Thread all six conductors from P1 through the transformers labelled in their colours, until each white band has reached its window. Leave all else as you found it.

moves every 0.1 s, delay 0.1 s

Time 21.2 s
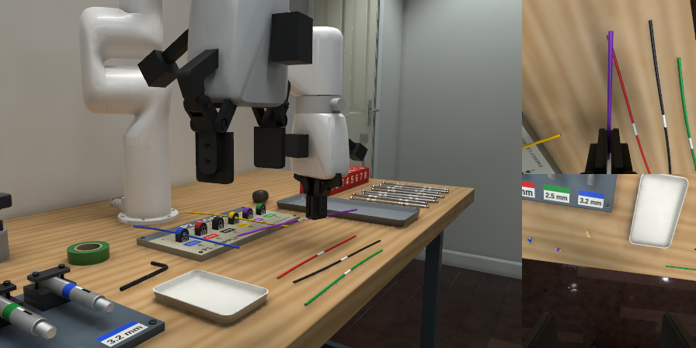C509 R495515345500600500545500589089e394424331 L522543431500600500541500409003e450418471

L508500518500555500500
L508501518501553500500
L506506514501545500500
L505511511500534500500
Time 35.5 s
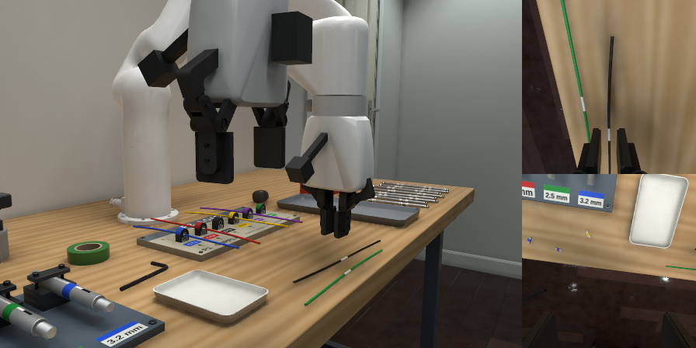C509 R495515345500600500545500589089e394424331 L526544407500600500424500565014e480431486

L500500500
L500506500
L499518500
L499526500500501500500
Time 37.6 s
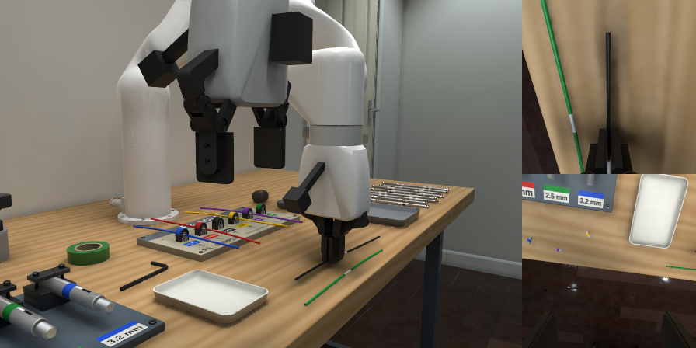C509 R495515345500600500545500589089e394424331 L525551407501600500423501563003e481432485

L491480512500462500500
L487493515500452501500
L486499517500446501500e466482485
L487500518500444500500e463483481
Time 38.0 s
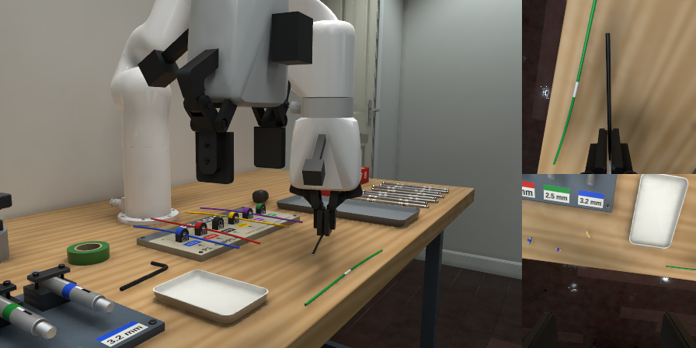C509 R495515345500600500545500589089e394424331 L521544412500600500401500512003e468424482

L486500517500444500500e460485478
L487502517500445500500e461489475
L489506515500453500500e472494480
L491510513500463500500
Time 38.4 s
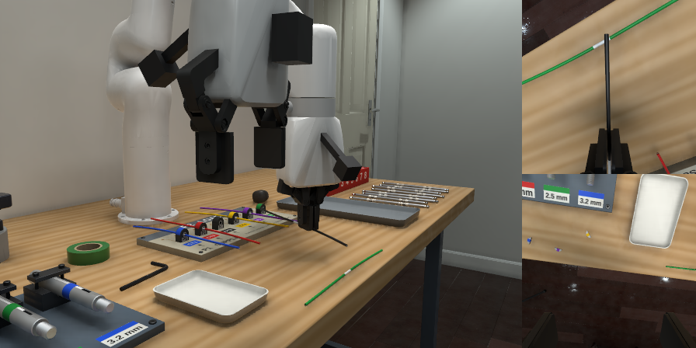C509 R495515345500600500545500589089e394424331 L516545419500600500422500438003e453419473

L494511508500477500500
L497509503500489500500
L499506501
hold
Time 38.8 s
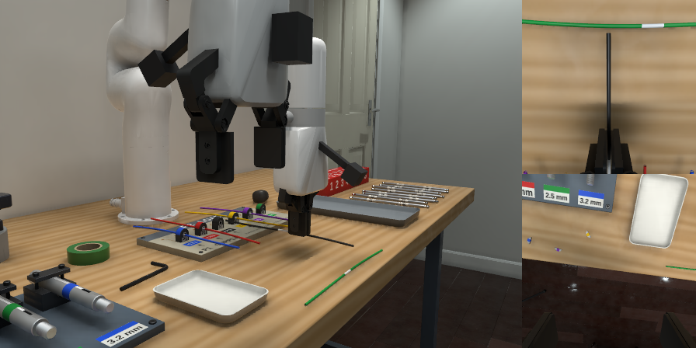C509 R495515345500600500545500589089e394424331 L514549422500600500443500418003e456419474

L500500499500500500500
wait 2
L500500500
hold
L499502502
L498503503
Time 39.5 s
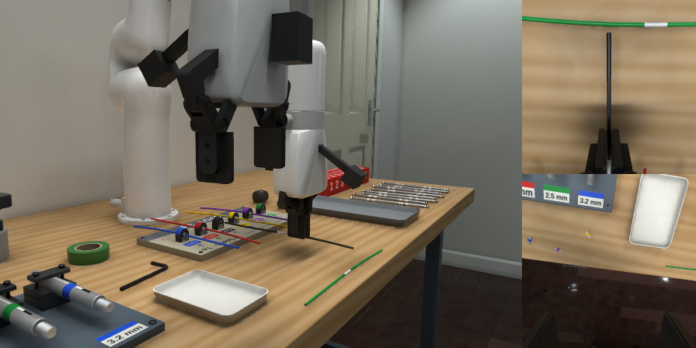C509 R495515345500600500545500589089e394424331 L514549422500600500443500418003e456420474

L496502504
L496500503
L493500504
L492500505
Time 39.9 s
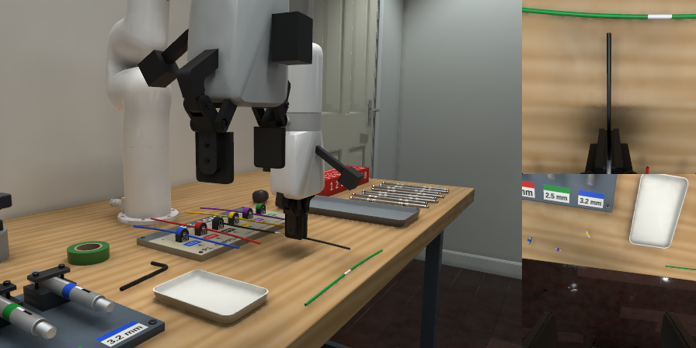C509 R495515345500600500545500589089e394424331 L512550423500600500443500418003e452419472

L495500504
hold
hold
hold
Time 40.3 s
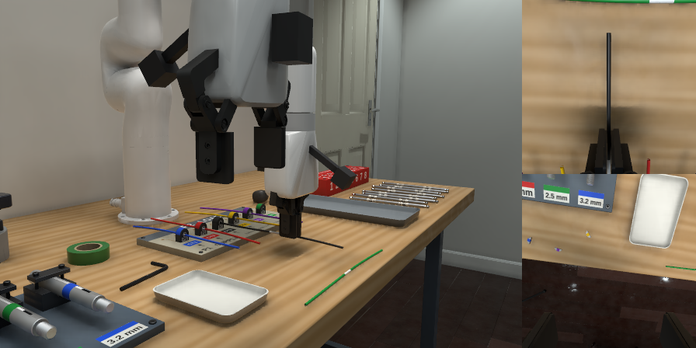C509 R495515345500600500545500589089e394424331 L510550425500600500443500418003e448419469

L492500505
L483501511
L471501518
L466500525e444506491
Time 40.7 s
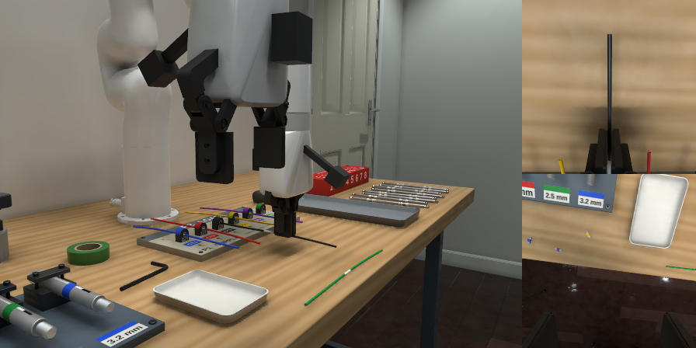C509 R495515345500600500545500589089e394424331 L506550428500600500443500418003e434419460

L461500525e442509502
L460501527e442512509
L464501524e448514513
L472501519
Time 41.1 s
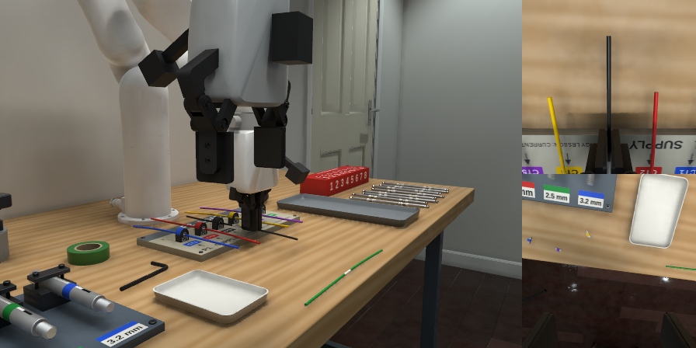C509 R495515345500600500545500589089e394424331 L490550438501600500443500418003e410424463

L483501511
L493501506500500501511
L498500502
hold
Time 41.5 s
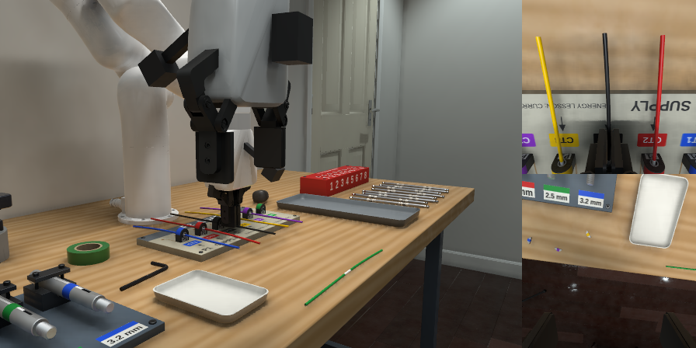C509 R495515345500600500545500589089e394424331 L484550442500600500443500418003e403427466

hold
hold
hold
hold
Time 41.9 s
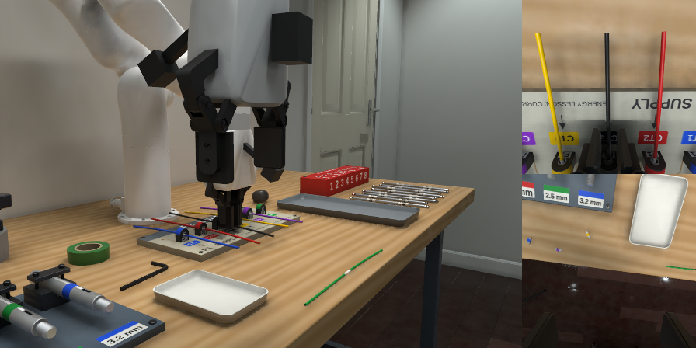C509 R495515345500600500545500589089e394424331 L484550442500600500443500418014e404427466

hold
L501490499500499500500e484510498
L503481498500497500500e472518494
L512481491500490500500
L521487485501481500500
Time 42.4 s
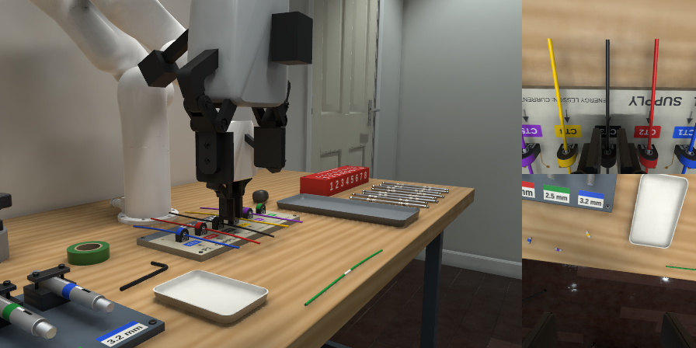C509 R495515345500600500545500589089e394424331 L486545441500600500448500415014e397431463

L534493474500470500500
L544497466500460500500
R500500500 L550500461500454500500
L553499459500452500500
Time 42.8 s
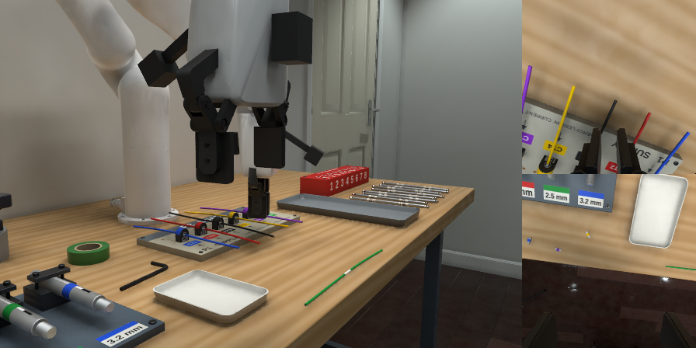C509 R495515345500600500545500589089e394423331 L503543428500600500498500400014e417426450

L554499458500451499500e553502469
L555498457500451499500e541515461
L549500462500456499500e528525455
L542502468499462499500e521528459
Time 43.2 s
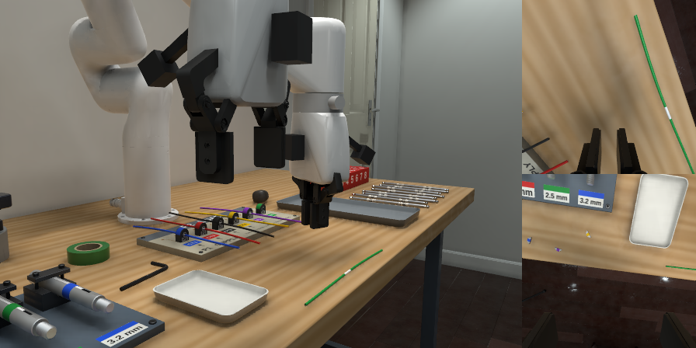C509 R495515345500600500545500589089e394423331 L524543412499600501561501420014e434431434

L530503477499472499500
L519503485499482500500
L509503493500492500500
L504501498
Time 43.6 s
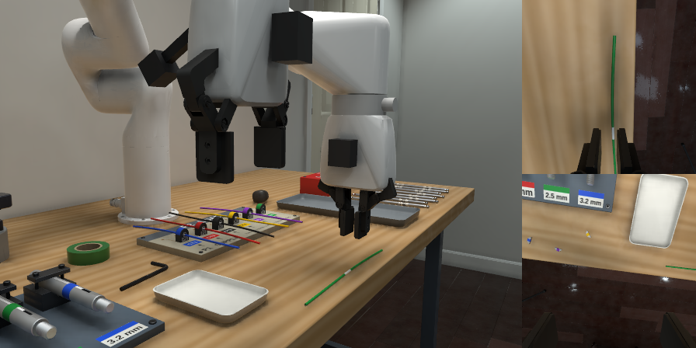C509 R495515345500600500545500589089e394424331 L533544405499600500581501441014e439438425

hold
hold
hold
L500513500
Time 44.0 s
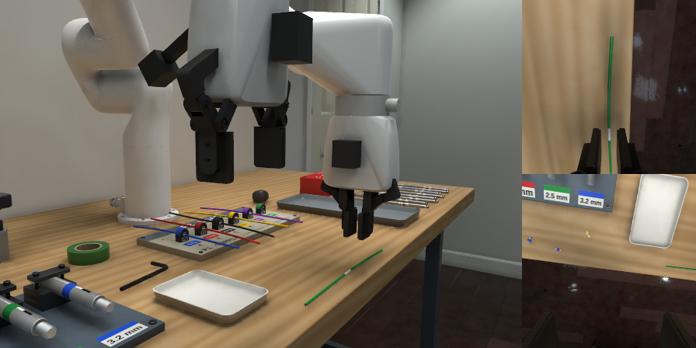C509 R495515345500600500545500589089e394424331 L533544405500600500581500441014e439438425

L500524500
L499529501
L501523500
L500517500
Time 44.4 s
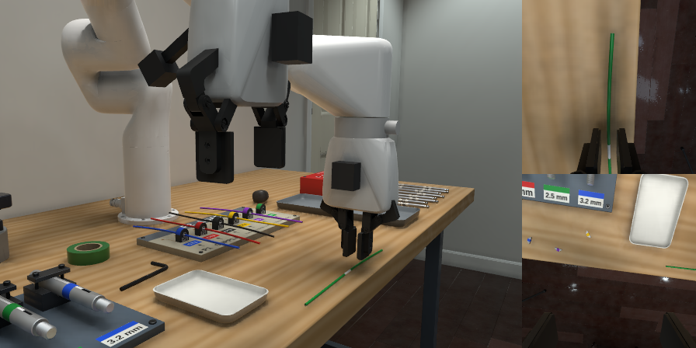C509 R495515345500600500545500589089e394424331 L534554405499600500581501441014e443442422

L500509499
L501503500
hold
hold
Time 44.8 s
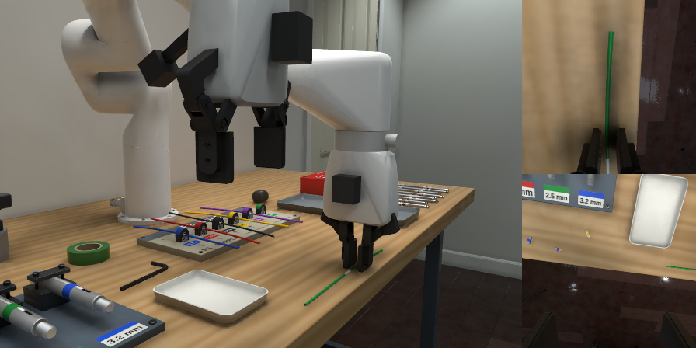C509 R495515345500600500545500589089e394424331 L534556405500600500581500441014e443443421

L499501501500500500493
hold
hold
L499501500500500500497
hold
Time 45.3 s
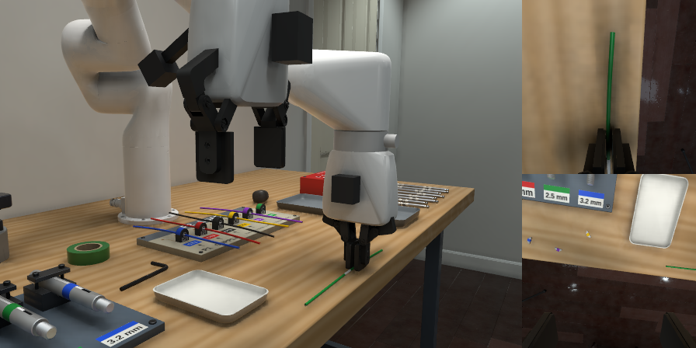C509 R495515345500600500545500589089e394424331 L534556405500600500581500441004e443443421

L500501500500500500497
hold
hold
L500501500500500500509
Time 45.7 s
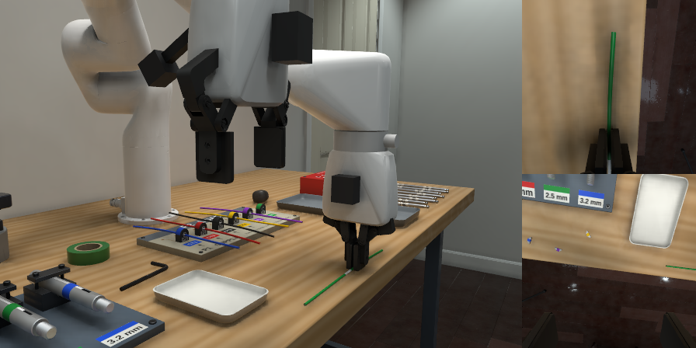C509 R495515345500600500545500589089e394424331 L534556405500600500581500441003e443443421

hold
hold
hold
hold
L499491500
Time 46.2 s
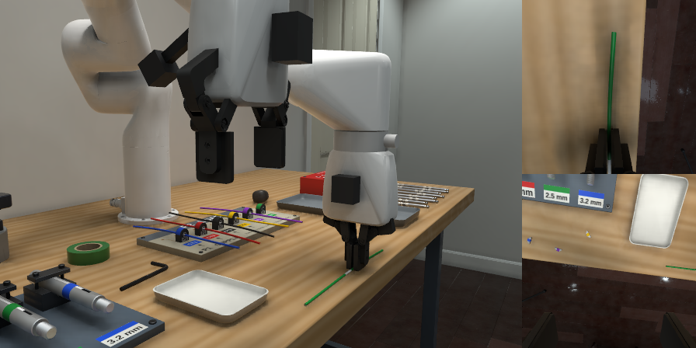C509 R495515345500600500545500589089e394424331 L534556405500600500581500441003e443443421

L499480502500502500500e493492507
L501469510500510500500e492484515
L500470521500520500500e495479521
L501479535500533500500
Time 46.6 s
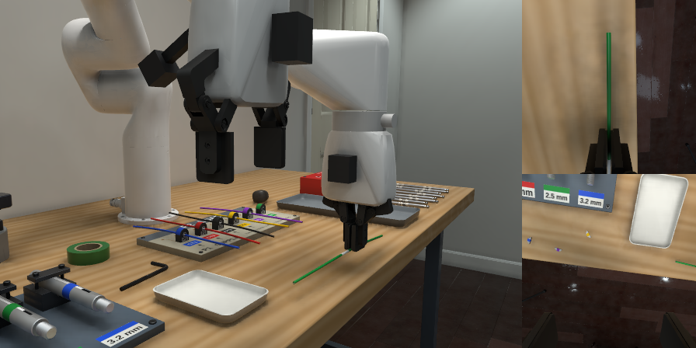C509 R495515345500600500545500589089e394424331 L534546409501600500572499430003e440437427

L500492546501544501500
L500499554501551500500
L500500555500554500500
L499500556500554500500e513479543
